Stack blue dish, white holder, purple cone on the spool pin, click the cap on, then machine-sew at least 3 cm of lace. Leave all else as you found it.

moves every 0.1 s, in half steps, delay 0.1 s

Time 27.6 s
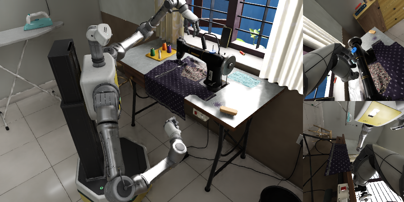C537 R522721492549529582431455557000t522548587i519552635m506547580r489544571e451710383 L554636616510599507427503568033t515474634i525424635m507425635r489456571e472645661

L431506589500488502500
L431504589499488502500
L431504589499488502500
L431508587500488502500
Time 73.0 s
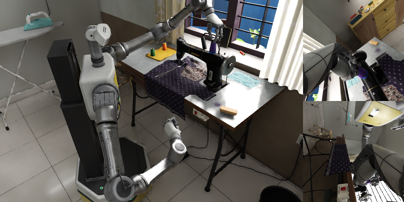C537 R522721492550528582431455557000t522548587i519552635m506547580r489544571e451710383 L587636583503600498441503581016t516467633i525437635m507434634r489453560e505636624

Lt504463484
Lt504463483m499519491
Lt504463484
Lt504463484
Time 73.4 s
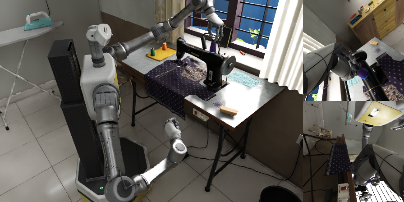C537 R522721492550529582431455557000t522548587i519552635m506547580r489544571e451710383 L588635583502600498441502581016t516467633i525436635m506434635r489453560e505635624

Lt504463484
L499498502500500500500t504463484
Lt504463484
L496500501t504463484
Lt504463484
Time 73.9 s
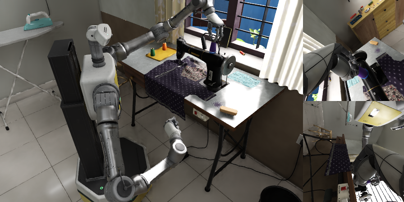C537 R522722492550529582431455557000t522548587i519552635m506547580r489544571e451710383 L588635583502600498441502581016t516467633i525436635m506434635r489453560e505635624

Lt504463484
Lt504463484
R500498502 Lt503470488i498515494m499516493
R515500513 Lt501488497i499506498m500506498
R534502529 Lt500501500i499500500m501500500
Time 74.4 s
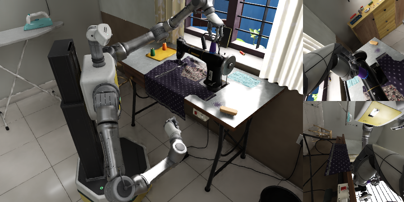C537 R523721493550529582431455557000t522548587i519552635m506547580r489544571e451710383 L588635583502600498441502581016t516467633i526437635m505434635r489453560e505635624

R554504544 L499500502i499499500m501499500
R569506555 Li499499500
R579506561 Lt500500499i500499500m500499500
R579504561 Lt500502500i500497500m500497500
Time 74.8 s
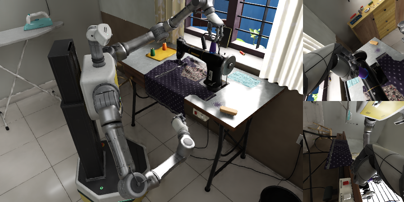C537 R535723503549528582431455557000t522548587i519552635m506547580r489544571e464715390 L588635583502600499441502581020t515470634i525434635m506432635r489453560e505635624

R569502555 L497488503500500502500t499505500i500491500m500493500r500501503
R554498544 L497476503t499508501i500486500m500488500r500501505
R536494528 L496460499t499508500i500487500m500489500r500501506
R523492517 L496450499t499505500i500493500m500494500r500501506
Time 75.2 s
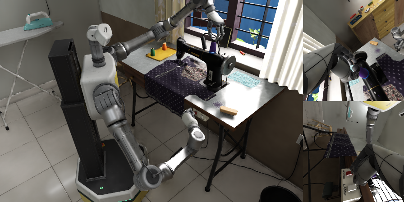C537 R549723514549528582431455557000t522548587i519552635m506547580r489544571e480718401 L588632583501600499441502581037t514476634i525423635m506423635r489454564e505633622

R515490513 L496454499i500498500r500502505
R513492511 L496466501r500502504
R511494512 L499484502
hold
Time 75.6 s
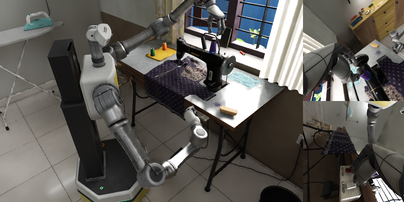C537 R552722516549529582431455557000t522548587i519551634m506547580r489544571e484717404 L587623583501600499441502581044t514480634i525419635m506419635r489456571e506625617

hold
Ri499502501
hold
hold
L499500504
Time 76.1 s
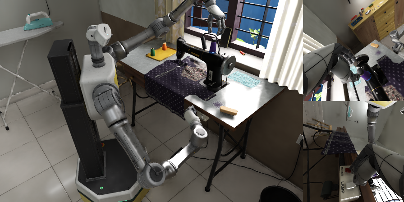C537 R552722516549529582431455557000t523548587i519551634m506547580r489544571e484717404 L587623583501600499441502581044t514480634i525419635m506419635r489457571e506625617

Ri499501500
L499502504
Ri499500500
Ri499501501
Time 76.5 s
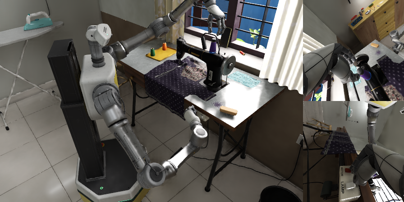C537 R552721516549529582431455557000t523548587i519551634m506547580r489544571e484717404 L588624583501600499441502581044t514480634i525419635m506419635r489457571e506625617

Ri499501500
R500502502i499503501 L491496506500498500500t500503500i500498500m501497500
R481502488498502500500 L478488512500496500500
R466506479498504507500i499503501 L459476518500492500500i500498500m500498500
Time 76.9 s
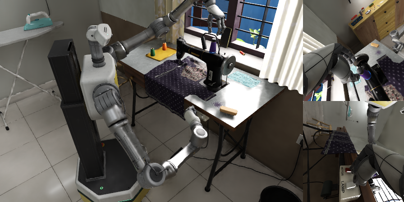C537 R552722516549529582431455557000t522548587i519552634m506547580r489544571e484717404 L587623584501600499440501580047t513481634i526418635m507417635r489457571e505625618

R463510482494512516500i499500500 L438466523500490502500
R469514489489518521500i500499500 L427458528500488502500
R474516496487518524500 L423458531501488504500e467490549
R477518499488518526500i500499500 L424458533501486504500e454472555
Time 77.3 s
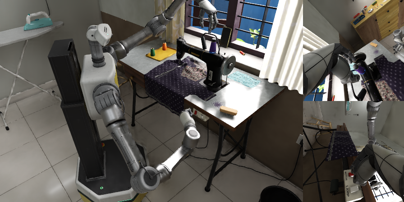C537 R545725512553540575443452566000t523548587i518552635m506547580r489544571e477715397 L574616589501600500434501575050t513482634i526417635m507416635r489457571e500626628

R480518501486520528500 L422456534501486504500e449466554
R480516501486520528500 L421456532501486504500e446462548
R480516501486520526500 L421456532501486504500e443464545
R479518499488520526500 L422456534501486504500e444464538
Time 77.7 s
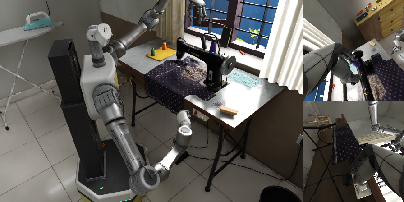C537 R541731511553560560467450580000t523548587i519551634m506547580r489544571e478705390 L555606596498600501425498566050t513482634i526417635m507416635r489457571e486618642

R479518499488520526500 L422456534503488503500e441460535
R482518500488518526500 L423456531503488503500e445464528
R482516500486518526500 L423456531500486502500e439462527
R482518500486520528500 L423458531501486504500e436464524
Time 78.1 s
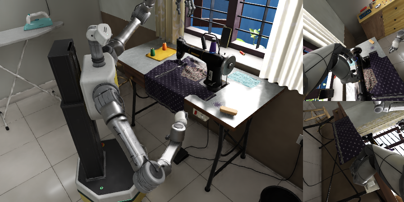C537 R536736511547575546488453588000t523548587i519551634m506547580r489544571e486693388 L539597603496600503419495558050t513482634i526417635m507416635r489457571e472610650

R484516500486520526500 L421456532501488504500e433460520
R484518500486520526500 L421456532501488504500e440468517
R483518498486520526500 L421456532502486501500e441470512
R483520498486520528500 L423458531502486501500e441472510
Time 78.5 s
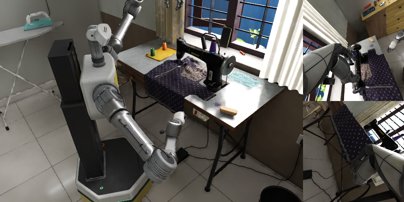C537 R533741510537588531511463592000t523548587i519551634m506547580r489544571e497679390 L522588610494600503414493550050t513482634i526417635m507416635r489457571e457602654

R484518500486520528500 L423456529501486504500e437464505
R484518500488518526500 L427458530501486504500e441468502
R484518500487518524500 L430460527502488501500e447474501
R485516499489516521500 L442468522502490501500e461480499
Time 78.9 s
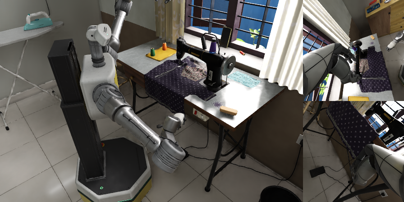C537 R529745509524595520528474592000t523548587i519551634m506547580r489544571e503673394 L508581615492600503410492542050t513482634i526417635m507416635r489457571e447597655

R489510498492512516500 L457476517500492502500e473484498
R494506499494506510500 L474486511500496502500e481488496
L488492503e491492496
hold
